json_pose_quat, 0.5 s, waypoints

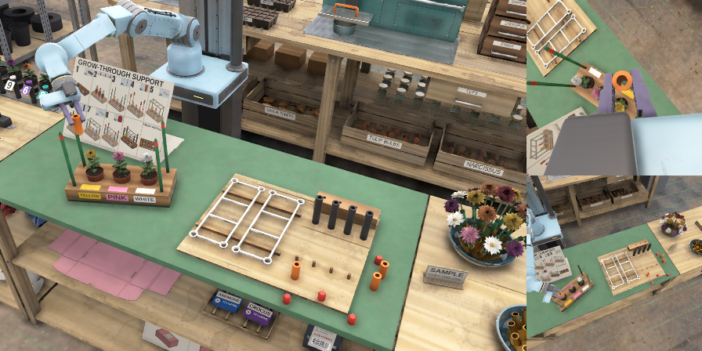R 825 116 318, 38 68 -62, 87 -49 -1, 21. Base. Camera 1699 1011 1064, -73 -27 -63, -39 92 5
{"arm": {"position": [0.825, 0.116, 0.318], "rotation": [0.223, -0.779, -0.451, -0.374], "gripper": 0.021}, "base": [0.000, 0.000, 0.000]}

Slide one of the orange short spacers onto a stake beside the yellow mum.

{"arm": {"position": [0.825, 0.117, 0.318], "gripper": 0.000}, "base": [-0.001, -0.059, 0.000]}
